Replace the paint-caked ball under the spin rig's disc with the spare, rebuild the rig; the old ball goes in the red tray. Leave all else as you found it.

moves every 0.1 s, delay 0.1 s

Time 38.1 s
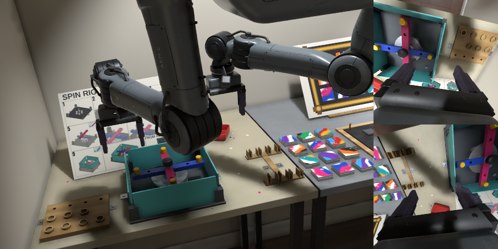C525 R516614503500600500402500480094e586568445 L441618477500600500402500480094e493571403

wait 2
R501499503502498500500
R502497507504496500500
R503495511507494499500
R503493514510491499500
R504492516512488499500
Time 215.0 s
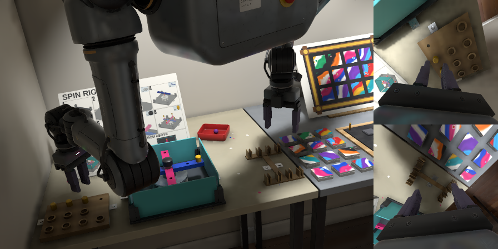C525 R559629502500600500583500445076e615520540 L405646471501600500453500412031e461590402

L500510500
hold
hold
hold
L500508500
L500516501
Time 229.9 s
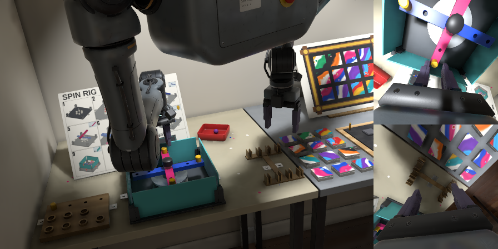C525 R559629502500600500583500445076e615520540 L463637508500600501408500460031e461588417

L457499481499481500500
L451500478500479500500
L450500476500478500500
L449500476500477500500
L449500477500478500500
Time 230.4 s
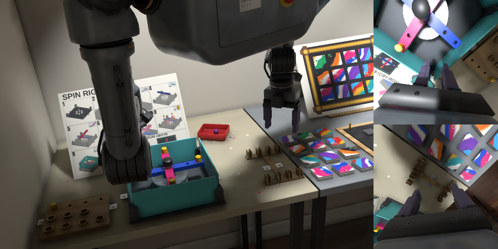C525 R559629502500600500583500445076e615520540 L440636496500600500428500431031e458589408

L449500477500478501500
L450500477499478501500
L449500477499478500500
L449500478500478500500
L449500478500478501500
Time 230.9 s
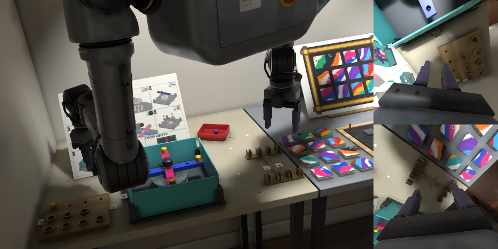C525 R559629502500600500583500445076e615520540 L413636482501600500463500407031e456589404

L450501477500478501500
L453504479500479501500
L459509482500482500500
L471521487499487500500
L484530492499492501500
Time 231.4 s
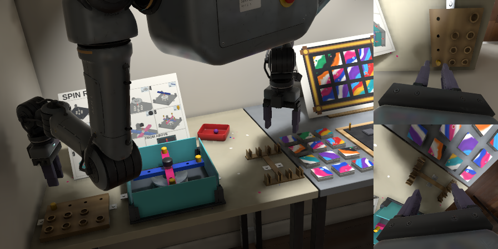C525 R559629502500600500583500445076e615520540 L387638469500600501502501400031e451589408

L494529496
L499522499
L500511501
hold
L500500500
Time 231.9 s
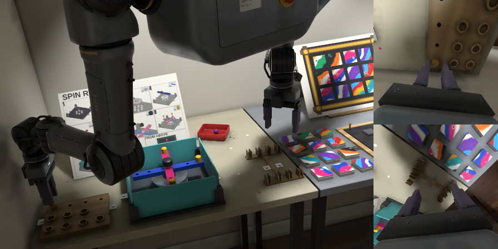C525 R559629502500600500583500445076e615520540 L383650467500600500510500400031e452588412

hold
L500502500
L500508500
L500514500
L500516500
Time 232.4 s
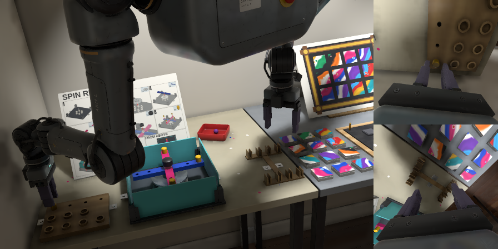C525 R559629502500600500583500445076e615520540 L382653467500600500509500400031e453588412

L500513500
L501508500
L500503500
hold
hold
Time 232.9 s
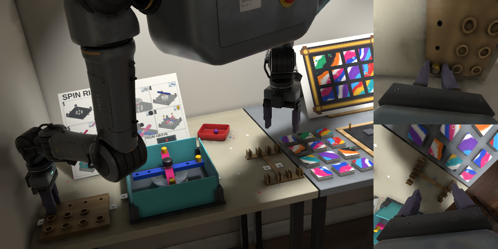C525 R559629502500600500583500445076e615520540 L383657467500600500509500400031e453588414

L500500500500500500470
hold
L500500500
hold
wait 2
L500496500
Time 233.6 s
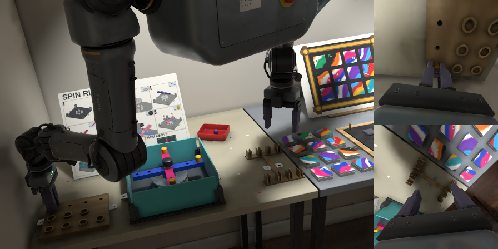C525 R559629502500600500583500445076e615520540 L382657467500600500509500400017e453588414

L500490500
L500482500
L500474500
L501467500
L502461500
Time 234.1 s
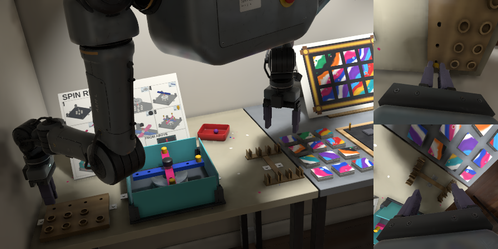C525 R559629502500600500583500445076e615520540 L383650467499600500509500400017e452589411

L510464502
L522472504500501499500
L535484506
L546493508500502499500
L552499509
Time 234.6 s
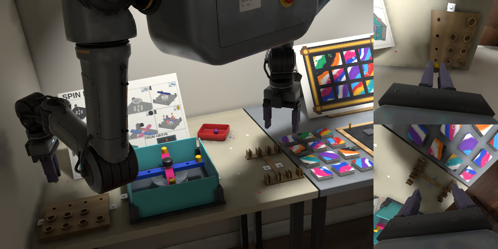C525 R559629502500600500583500444076e615520540 L392633469500600500508500400017e451589403

L554500509500502500500
L553500509500502500500
L553500509500502499500
L553500509500503499500
L553501509
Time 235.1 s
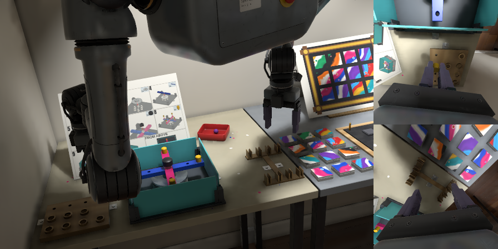C525 R559629502500600500583500445076e615520540 L421633475499600500504500400017e454589394

L548501508501502500500
L539500507
L527503505500501499500
L515507504500501499500
L507508502
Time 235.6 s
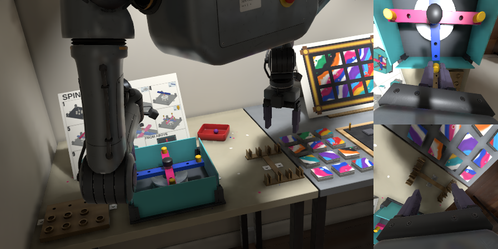C525 R559629502500600500583500445076e615520540 L444633480500600500501500400017e453588392

hold
hold
hold
hold
L500502500
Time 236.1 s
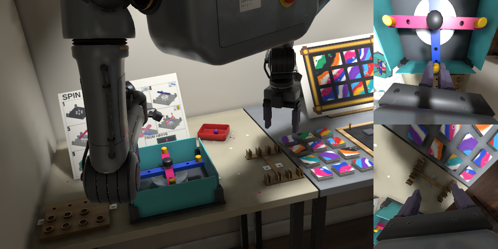C525 R559629502500600500583500445076e615520540 L446635480500600500501500400017e454588392

L499504500
L499505499
L500505499
L500505499
L500505500
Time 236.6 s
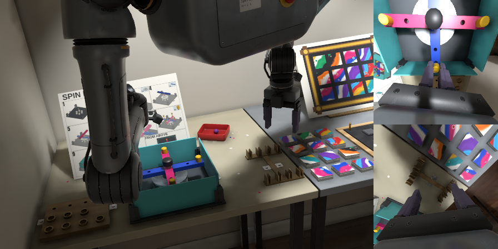C525 R559629502500600500583500445076e615520540 L446638480500600500501500400017e455589392

L500505501
L500505501
L500505500
L500506499
L500506500
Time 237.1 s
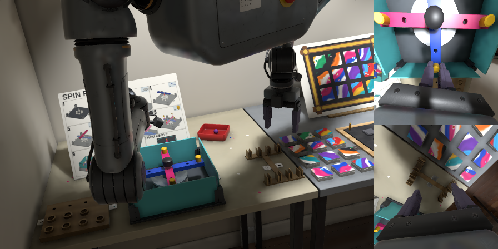C525 R559629502500600500583500445076e615520540 L446641480500600500501500400017e457589392

L500505500
L500504500500500500514
hold
hold
hold
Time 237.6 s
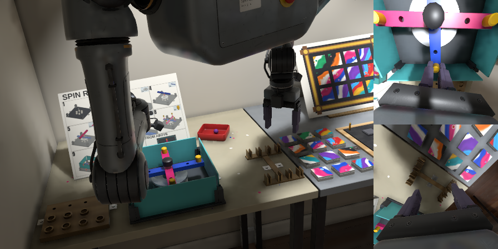C525 R559629502500600500583500445076e615520540 L446643480500600500501500400024e458589392

hold
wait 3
L500490500
L501479500500501500509
L506471502500506500500
L515466503500512500534e480499506
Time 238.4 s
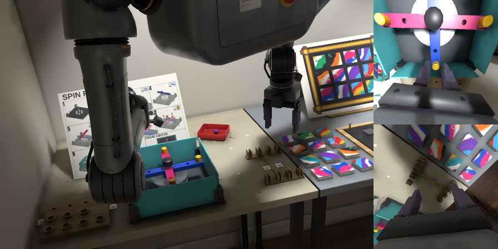C525 R559629502500600500583500445076e615520540 L446638480500600500500500400031e456589392

L527467505500522500500
L536470507500530500540
L539473508499531500540
L535477507499528500540
L526483505500522499540
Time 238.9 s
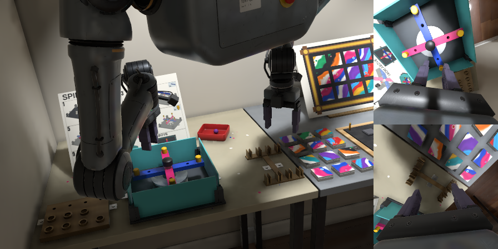C525 R559629502500600500583500444076e615520540 L461621483499600500458500409042e449588398

L517488503500515499538
L508494502
L503498501500502500500
hold
hold
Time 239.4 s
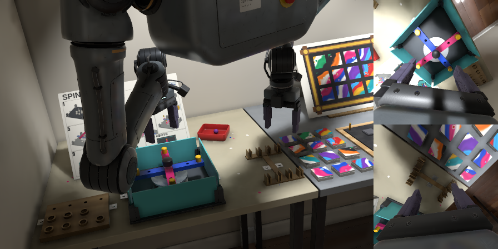C525 R559629502500600500583500445076e615520540 L469615486500600500437500422094e451589402

hold
hold
hold
hold
hold
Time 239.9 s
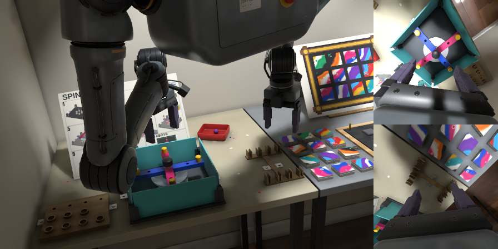C525 R559629502500600500583500445076e615520540 L469615485500600500437500422094e451589402

hold
hold
hold
hold
hold
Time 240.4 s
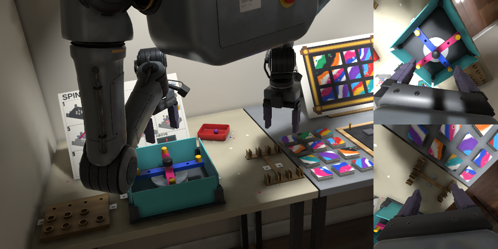C525 R559629502500600500583500445076e615520540 L469615485500600500437500422094e451589402

done
